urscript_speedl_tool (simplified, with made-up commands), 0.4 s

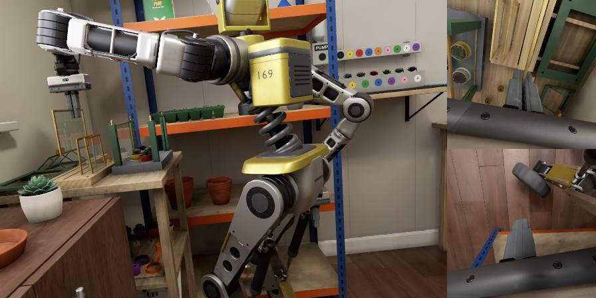R 301 505 1084, 0 99 -14, -98 -3 -20, 0. L -475 2 964, 0 100 0, -100 0 -3, 3. Base. Camera 1033, -2 17 99, 99 10 0

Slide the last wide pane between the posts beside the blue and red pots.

right: speedl(in_tool([0.000, 0.000, 0.000, 0.00, 0.00, 0.00]), a=5)
right: rq_move(254)
left: speedl(in_tool([-0.038, -0.091, -0.197, 0.00, 0.00, 0.00]), a=5)
left: rq_move(255)
set_base([0.000, 0.000, 0.000])
